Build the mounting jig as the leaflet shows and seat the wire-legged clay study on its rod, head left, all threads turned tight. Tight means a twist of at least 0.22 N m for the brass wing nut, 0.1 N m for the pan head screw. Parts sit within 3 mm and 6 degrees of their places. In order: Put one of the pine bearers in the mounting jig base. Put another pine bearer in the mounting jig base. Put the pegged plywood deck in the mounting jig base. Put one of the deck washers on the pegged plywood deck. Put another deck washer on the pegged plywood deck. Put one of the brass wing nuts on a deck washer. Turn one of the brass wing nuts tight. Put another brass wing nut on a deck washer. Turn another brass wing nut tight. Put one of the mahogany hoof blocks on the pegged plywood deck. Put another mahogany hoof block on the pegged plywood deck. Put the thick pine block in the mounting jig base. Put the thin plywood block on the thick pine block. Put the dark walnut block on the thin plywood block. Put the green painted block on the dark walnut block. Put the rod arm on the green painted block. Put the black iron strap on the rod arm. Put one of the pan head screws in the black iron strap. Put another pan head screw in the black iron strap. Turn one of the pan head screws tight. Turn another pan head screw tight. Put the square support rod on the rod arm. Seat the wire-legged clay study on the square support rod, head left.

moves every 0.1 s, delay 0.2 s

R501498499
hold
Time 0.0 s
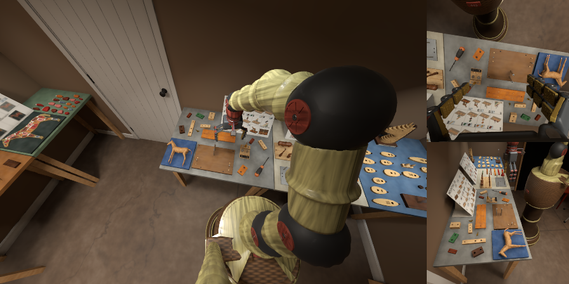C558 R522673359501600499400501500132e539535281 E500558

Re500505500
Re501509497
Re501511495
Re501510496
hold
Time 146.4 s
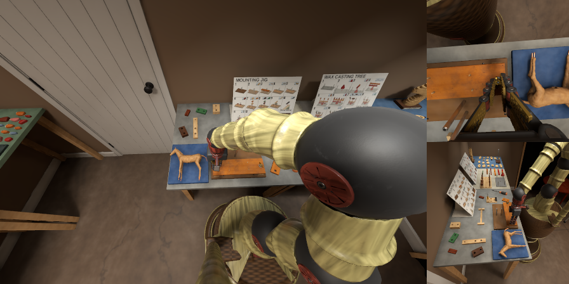C558 R503683322501600499402501520012e537534263 E500558

R500498499500557500500
R500498499500557500500
R500498499500557500500
R500498499500557500500
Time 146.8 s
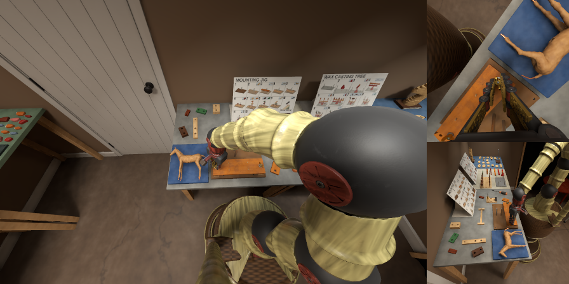C558 R503683322501600499456502590012e536534264 E500558

R500498499500557500500
R501498499500557500500
R501498499500557500500
R501498499500554499500
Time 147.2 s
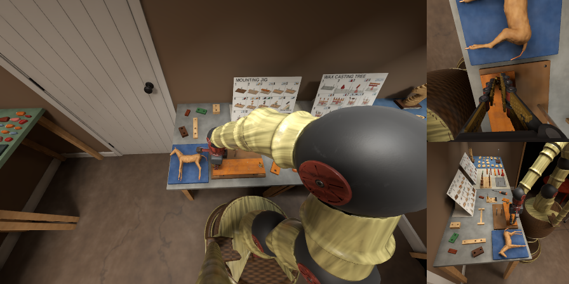C558 R503683322500600498526502597012e536534264 E500558

R501498499500535499500
hold
hold
hold
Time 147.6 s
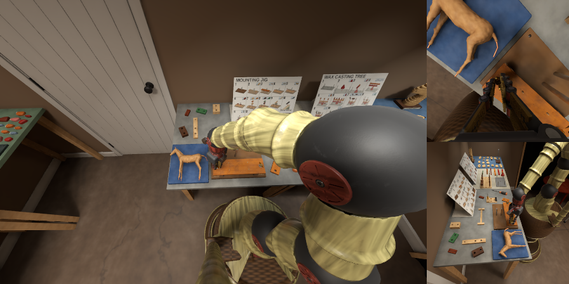C558 R503683322500600498570501571012e537534264 E500558

R501498499501498500534
R501498499501496500500
R501498499500491500500
R501498500500486500500
R501498500500480500500
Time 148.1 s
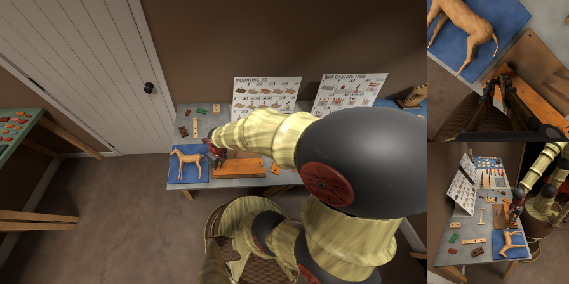C558 R503683322500600499565501576016e537534264 E500558

R501498499500473500500
R501498499500460500500
R501499499500449501500
R501499499500444501500
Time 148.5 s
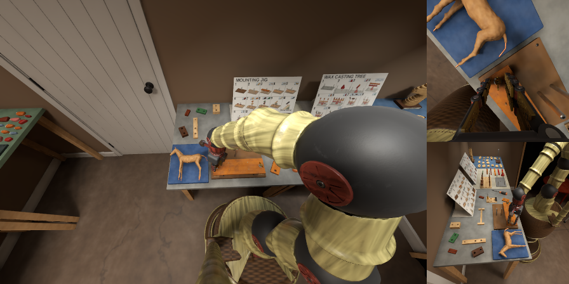C558 R503683322501600499531501595046e537534264 E500558

R501499499500443500500
R501498499500442500500
R501498499500442501500
R501498499500443501500
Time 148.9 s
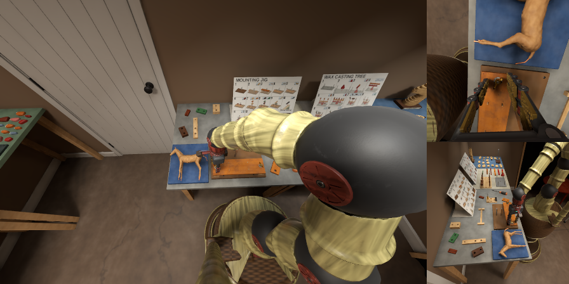C558 R503683322501600499451502587046e536534264 E500558

R501499499500443501500
R501499499500443500500
R501499499500443500500
R501498499500442500500
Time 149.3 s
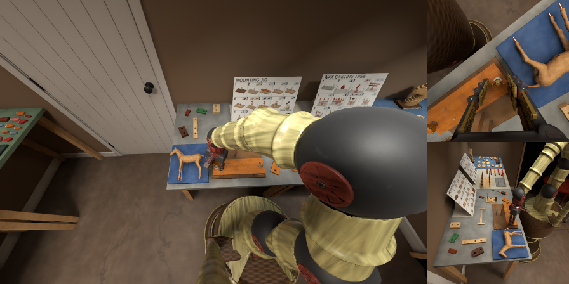C558 R503683322501600498403501524046e537534264 E500558

R501498499500442501500
R501498499500443501500
R501499499500443501500
R501499499501443500500
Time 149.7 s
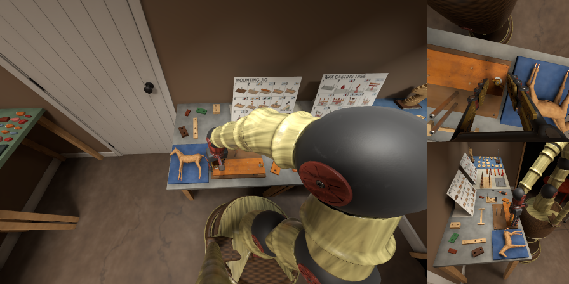C558 R503683322501600498417500445046e537534264 E500558

R501499499501442500500
R501498499500442501500
R501498499500443501500
R501499500500443500500
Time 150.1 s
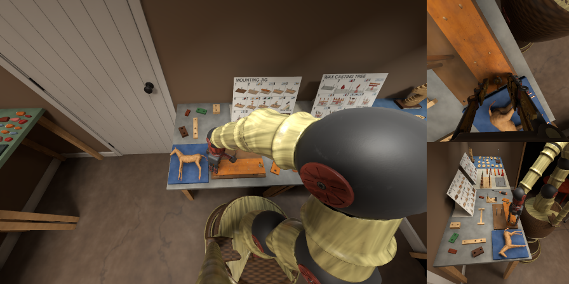C558 R503683322501600499475499403046e537534263 E500558

R501499499500442500500
R501499499500442500500
R501498499500443501500
R501498499500443501500
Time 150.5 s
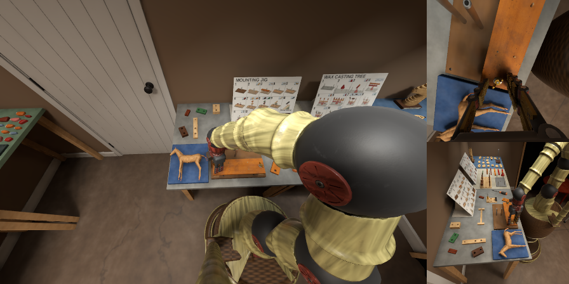C558 R503683322501600498562498422046e537534264 E500558

R501498499500443501461
R501499499501443501500
R501499499501446501500
R501498499500465500500
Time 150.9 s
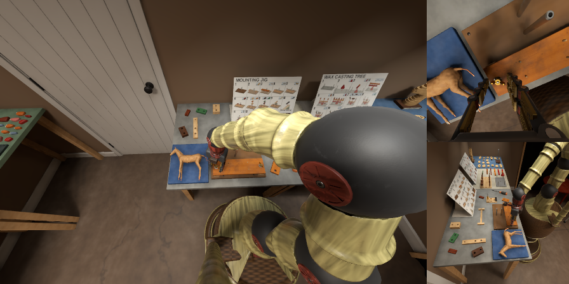C558 R503683322500600499600500492046e537534263 E500558

hold
R501498499500498500500
R501499499
hold
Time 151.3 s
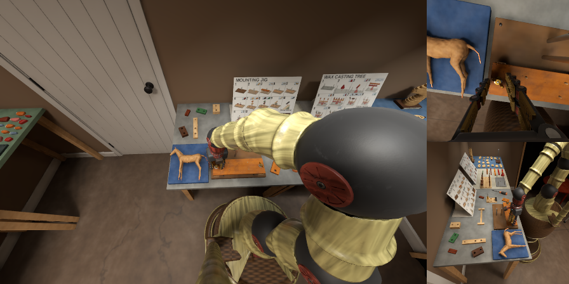C558 R503683322501600499597500524028e537534263 E500558

hold
hold
hold
R501498500500523500500
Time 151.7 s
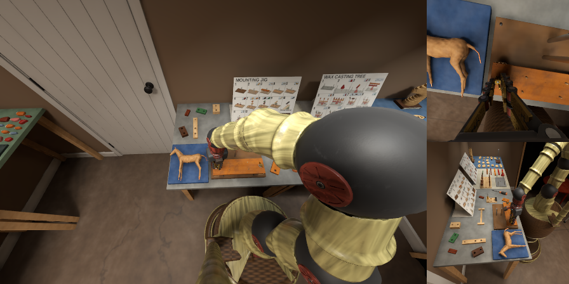C558 R503683322500600499597500524013e537534264 E500558

R501498500500546500500
R501498499500556499504
R501498499500557499500
R502498499500557499500
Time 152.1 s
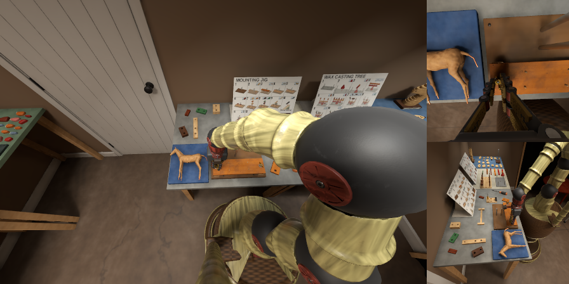C558 R503683322500600498598500483012e537534264 E500558

R502498499500557499500
R502498499500557499500
R502498499500557500500
R502498498500557500500
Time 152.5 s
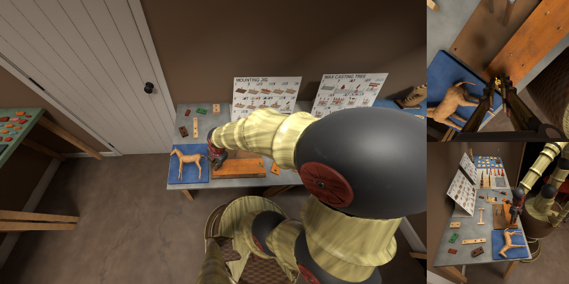C558 R503683322500600499555499416012e537534263 E500558

R501498498499557500500
R501498498499557499500
R501498498499557499500
R501498498499558500500
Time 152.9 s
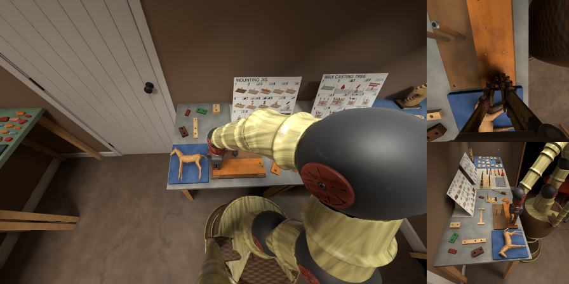C558 R503683322500600499467499406012e537534263 E500558

R501498498500558500500
R501498498500558500500
R501498499499556501500
R501499499500489500500
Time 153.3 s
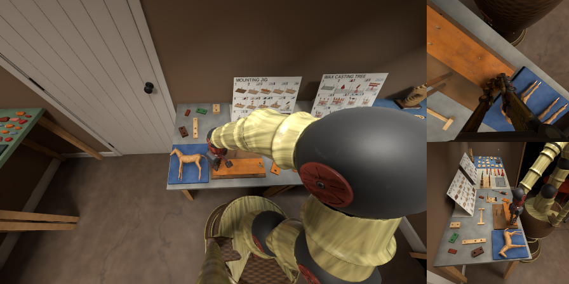C558 R503683322502600500414501450013e537534263 E500558

R501499500500467500490
R501499499500477500494
hold
hold
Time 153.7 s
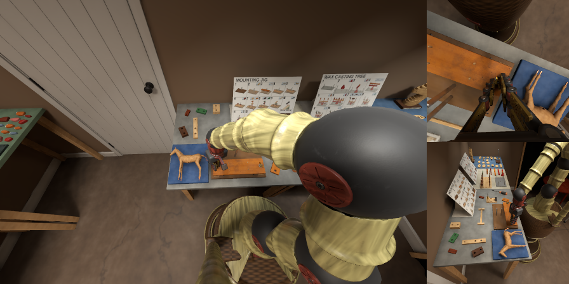C558 R503683322502600500414501450012e536534263 E500558

R501498498500500501518
hold
hold
hold
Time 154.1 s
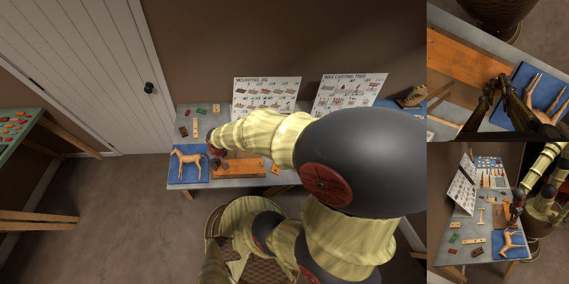C558 R503683322501600500414501450022e537534263 E500558

hold
hold
hold
R501490499
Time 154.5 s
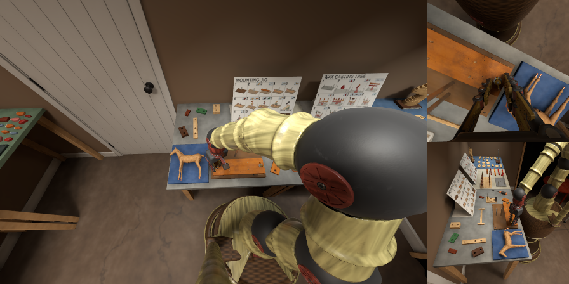C558 R503683322501600499414501450030e537534263 E500558

R500481501
R495475512501503500500
R489475525500505500512
R482483539500508500500
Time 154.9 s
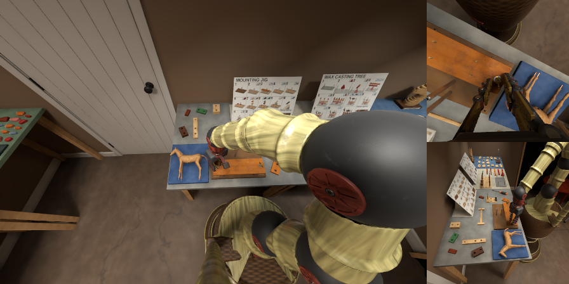C558 R503678323501600500413501450030e538532260 E500558

R478493547500510500500
R478500549500510500500
R478501549500510500500
R478501549501510501500
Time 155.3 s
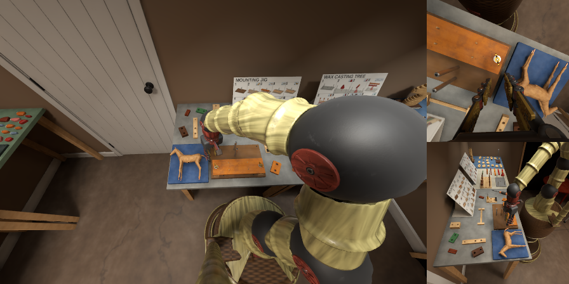C558 R494673342502600499407501462043e532535273 E500558

R477501549501510501500
R477502549501510501500
R477502549501511501500
R478502549502511501500
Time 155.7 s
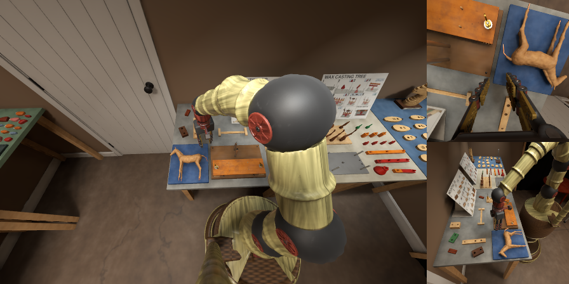C558 R486674360501600498403501474042e523542289 E500558

R478502549502510501500
R478501549501510501500
R477502549501510501500
R477502549502510501500
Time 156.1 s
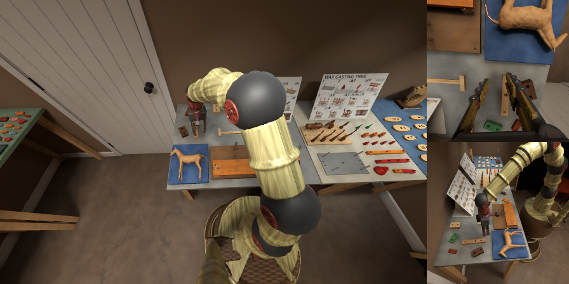C559 R475676383501600499400501491042e516551304 E500558

R477502549502510501500
R478501549501510501500
R478502549501510501500
R477503549502510501500
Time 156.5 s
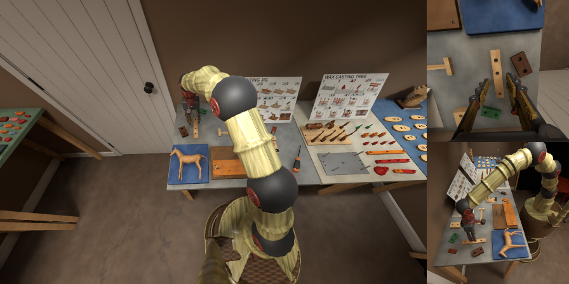C559 R467678401501600499400501504042e510565318 E500558

R477504548502510501500
R479506544501509501500
R482510539501508501500
R488513527501506501500
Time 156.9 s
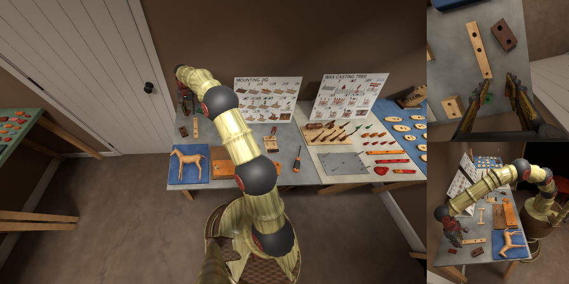C559 R457680422500600499402500518042e503585332 E500558

R494513514502504501500
R498508505
hold
R500499499
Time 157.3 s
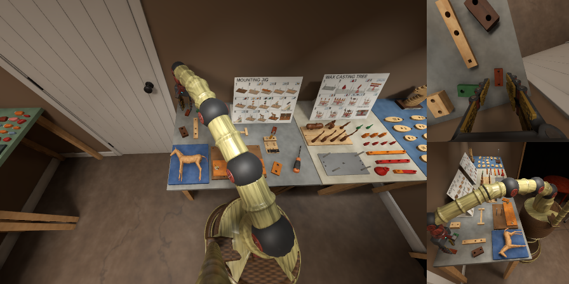C559 R453686431500600500403500526042e501599338 E500558

R501499499500500500500
hold
hold
hold
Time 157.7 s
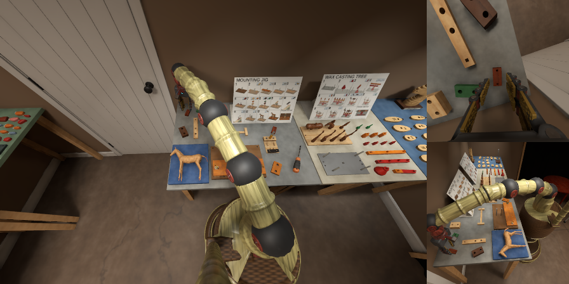C559 R452686433500600500403500526042e500600339 E500558

hold
R501497497
R502497496
hold
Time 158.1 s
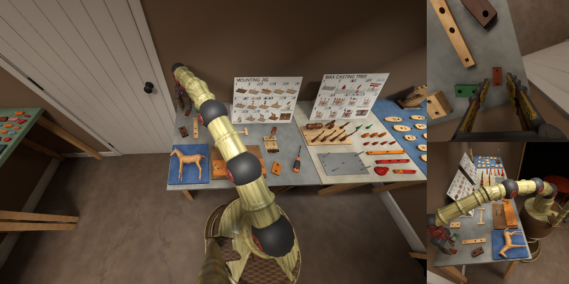C559 R452686432500600500403500526042e500600339 E500558

hold
hold
hold
R501503498
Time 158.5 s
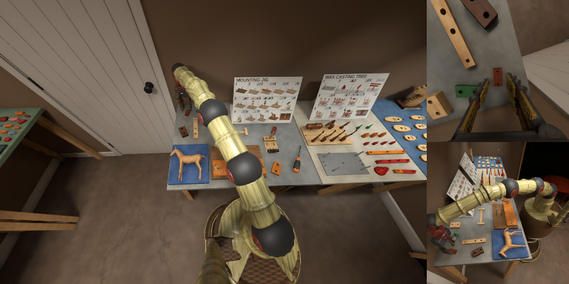C559 R452686432500600500403500526042e500599338 E500558

R501508498
R502514498
R502516499
R502515498
R501511498
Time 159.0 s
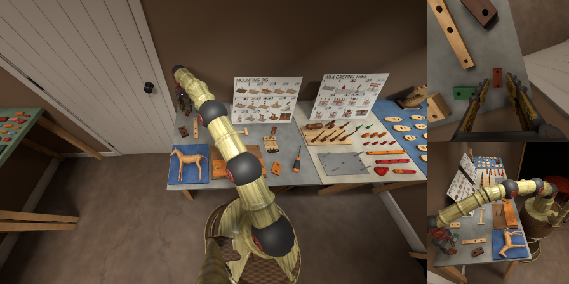C559 R452691432500600500403500526042e500602339 E500558

R501505498
hold
hold
R502497498500500500474
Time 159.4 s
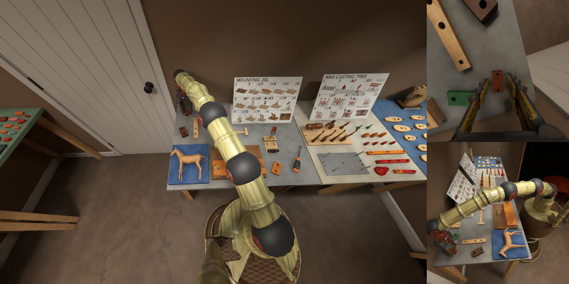C559 R452695432500600500403500526042e500603339 E500558

hold
R501498498
hold
hold
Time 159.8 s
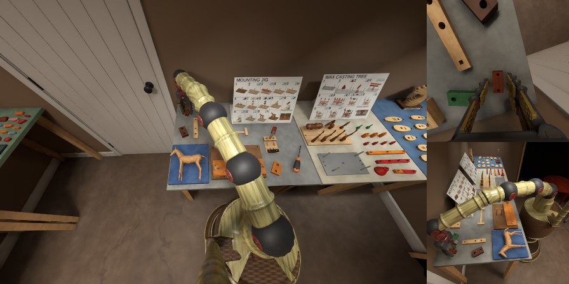C559 R452695432500600500403500526040e500604339 E500558

hold
hold
hold
hold
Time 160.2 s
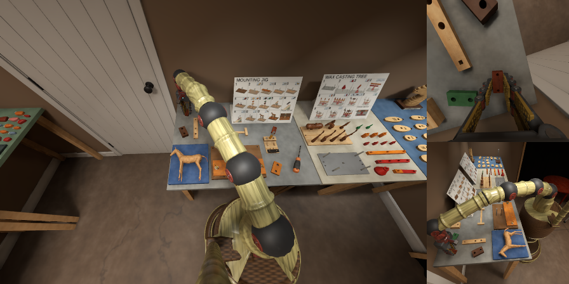C559 R452695432500600500403500526025e500604339 E500558

hold
hold
hold
R503489496
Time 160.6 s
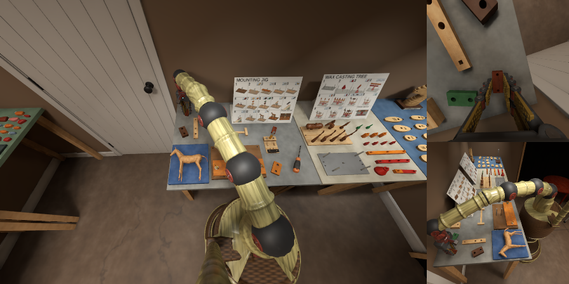C559 R452695432500600500403500526025e500604339 E500558

R505480493
R511475483501499500500
R519478470500498500500
R525482460500497500500
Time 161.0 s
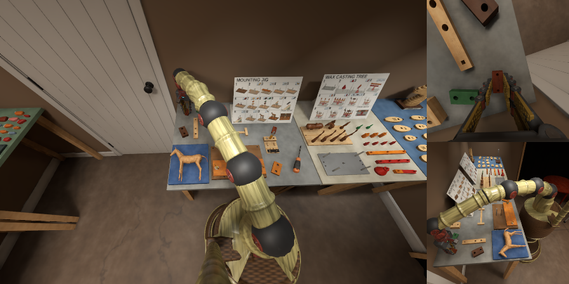C559 R453691430500600500403500526025e501595336 E500558

R529485454499497500500
R531490451499496499500
R532491451499496499500
R532492451499496499500
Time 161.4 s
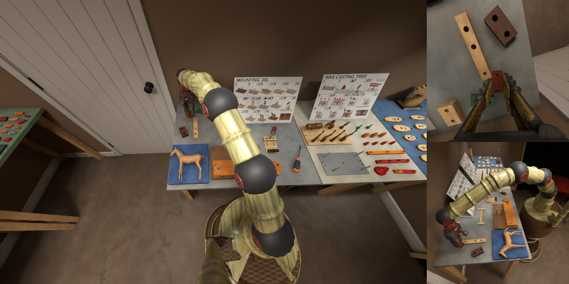C559 R465684412499600501402499521025e508572324 E500558

R532492451498497499500
R532492450498497499500
R532492450499496499500
R532492450499496500500
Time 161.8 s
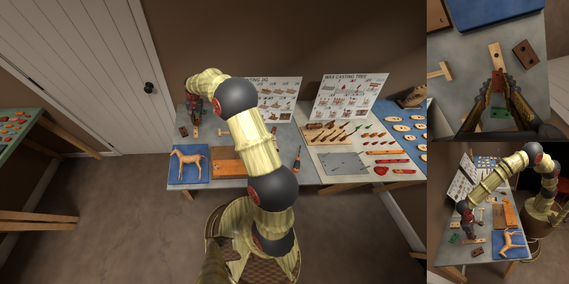C559 R477682392500600501401500516025e516556310 E500558

R531491450499496500500
R531491451499497499500
R532492451499496499500
R532493451498496499500
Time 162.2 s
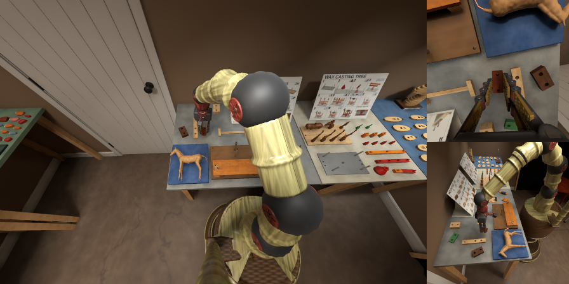C559 R488679374499600501401499511025e525545294 E500558

R532492451498496499500
R531492451499497499500
R531492451499497499500
R531492451499496500500
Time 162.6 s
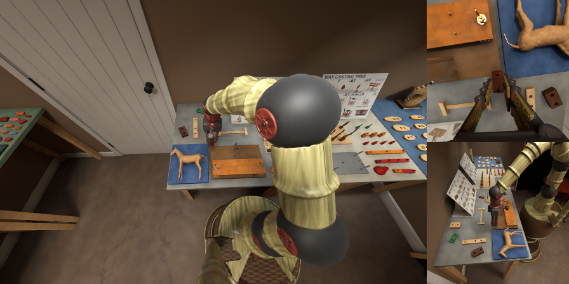C559 R501677354500600500400500505025e533537278 E500558

R532493451499496500500
R531496452499496499500
R529501455499497499500
R522507467499498499500
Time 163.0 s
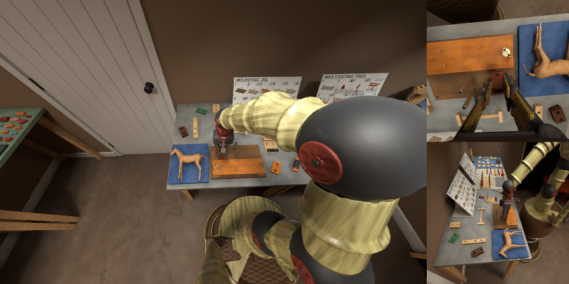C558 R515674332500600501400500499025e541533260 E500558

R513511481
R505510493499499499500
R502505497
R502500499
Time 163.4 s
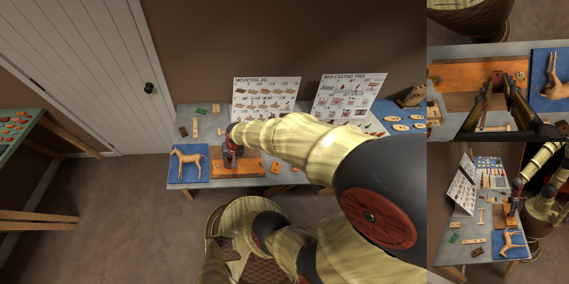C558 R521678323500600500400500497025e543533256 E500558

hold
R501498499
hold
hold
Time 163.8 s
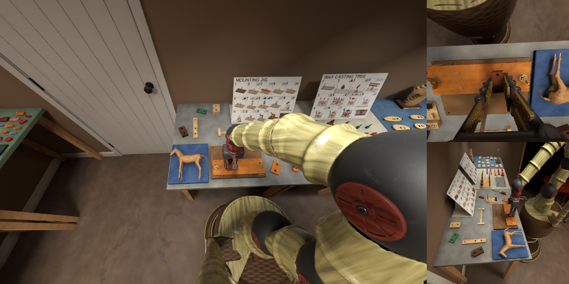C558 R521679323501600499400501497025e543533255 E500558

hold
hold
R501499500
hold
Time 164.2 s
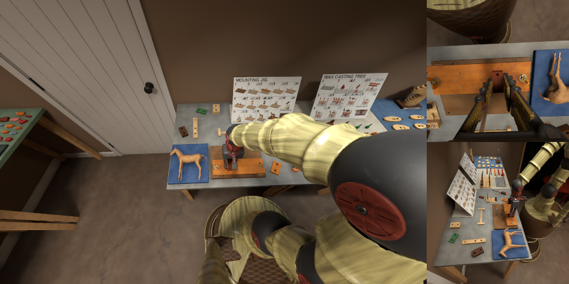C558 R521679323501600499400501497025e543533255 E500558

R500499500
hold
hold
R501499499
